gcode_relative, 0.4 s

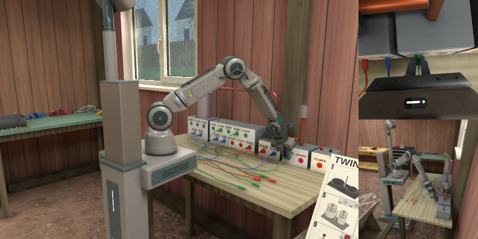R 610 -353 47, 51 -7 -86, -12 -99 1, 12. Base. Camera -764 -891 522, 71 67 -19, 68 -73 -2

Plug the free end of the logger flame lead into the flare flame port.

G91 G1 X8.0 Y0.1 Z-0.3 A0.0 B-0.9 C0.4 S7.9
M100 (base) -0.2 0.0 0.0
